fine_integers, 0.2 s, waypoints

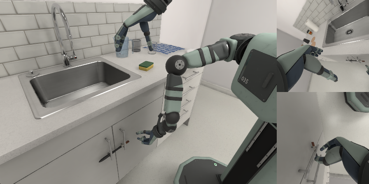R 510 -97 647, 96 -22 -20, -17 14 -97, 13, tips 13 21 105, 13 57 106, 5 37 62, -8 34 55. L 524 -21 1152, 0 0 -100, -100 0 0, 81, tips 13 10 103, 18 -89 104, 3 -89 105, -11 -90 102. Camera 498 411 1263, 3 -84 -54, -100 -4 1
50994,-9724,64676,-11365,15788,-11852,1316,1263,2121,10464,1289,5744,10559,516,3650,6244,-827,3372,5531,52395,-2137,115237,22202,-22214,-21,8060,1260,1028,10332,1776,-8899,10427,337,-8948,10526,-1057,-9014,10209

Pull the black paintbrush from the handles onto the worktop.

51080,-9734,61989,-11372,15790,-11844,1291,1218,2175,10418,1248,5758,10484,511,3648,6251,-827,3372,5540,52442,-2153,112570,22218,-22210,-18,8060,1260,1028,10332,1776,-8899,10427,337,-8948,10526,-1057,-9014,10208
